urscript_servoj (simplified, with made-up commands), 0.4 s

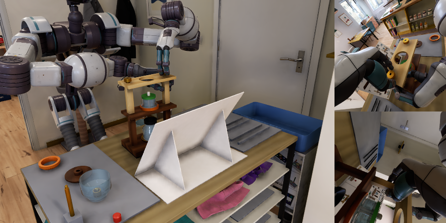R joints 110 28 -98 127 -1 -66 10, 681 129 248, 96 -8 -25, 8 100 0, 17, tips 21 38 152, 30 75 154, 5 76 155. L joints 104 50 -59 112 84 -77 10, 687 130 329, -1 1 -100, -66 75 2, 35, tips 22 -31 153, 34 -86 154, 9 -85 154. Torso joints 449. Base. Camera 1548 -568 588, -72 58 -38, 64 77 -3
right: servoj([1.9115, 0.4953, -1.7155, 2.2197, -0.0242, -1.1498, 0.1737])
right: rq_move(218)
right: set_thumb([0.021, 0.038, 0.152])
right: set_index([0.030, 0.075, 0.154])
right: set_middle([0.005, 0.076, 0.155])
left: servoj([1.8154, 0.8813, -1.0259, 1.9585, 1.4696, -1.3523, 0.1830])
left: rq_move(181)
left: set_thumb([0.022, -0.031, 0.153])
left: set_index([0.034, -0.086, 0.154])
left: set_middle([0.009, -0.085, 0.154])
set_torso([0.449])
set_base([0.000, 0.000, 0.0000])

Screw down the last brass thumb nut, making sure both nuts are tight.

right: servoj([1.9134, 0.4965, -1.7140, 2.2200, -0.0229, -1.1496, 0.1741])
right: rq_move(249)
right: set_thumb([0.027, 0.071, 0.139])
right: set_index([0.029, 0.051, 0.145])
right: set_middle([0.006, 0.063, 0.149])
left: servoj([1.8478, 0.8101, -1.0631, 2.0961, 1.0583, -1.6676, 1.0319])
left: rq_move(201)
left: set_thumb([0.022, -0.036, 0.153])
left: set_index([0.034, -0.082, 0.154])
left: set_middle([0.009, -0.080, 0.154])
set_torso([0.448])
set_base([0.000, 0.000, 0.0003])
